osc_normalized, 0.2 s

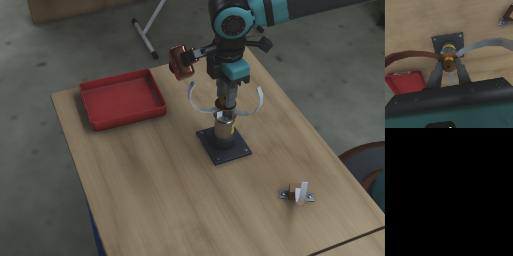R 592 -91 156, 0 0 -100, -22 97 0, 31. Camera 906 810 988, -18 -69 -70, -97 25 0

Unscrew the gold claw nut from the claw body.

[0.000, 0.000, 0.000, 0.000, 0.000, 0.000, 1.00]
